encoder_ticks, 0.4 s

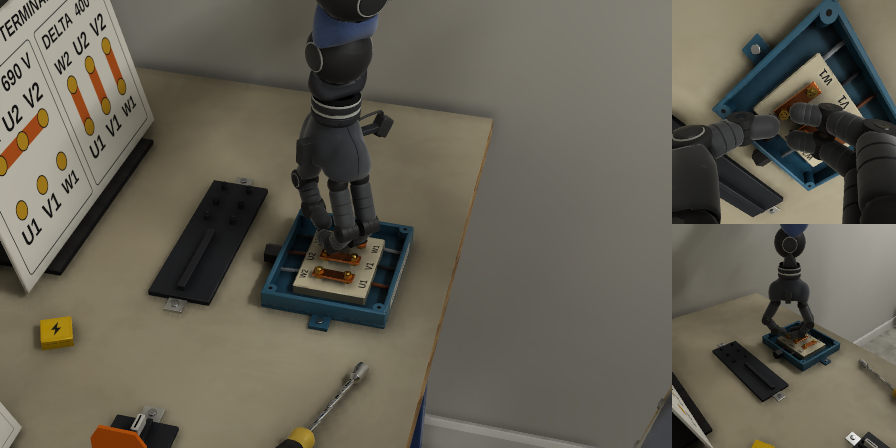R joints 116 36 -128 114 -60 10 2, 704 -199 836, 1 4 -100, -95 31 0, 7, tips 0 -16 158, 15 14 160, -15 14 160. Torso joints 591. Base. Camera -25 680 1718, 50 -62 -60, -77 -64 2
3373,2460,591,3349,1367,2167,2076,7,0,-16,158,15,14,160,-15,14,160,591,0,0,2048

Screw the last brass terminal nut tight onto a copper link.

3403,2436,541,3347,1405,2201,1572,7,0,-16,158,15,14,160,-15,13,159,592,0,0,2048
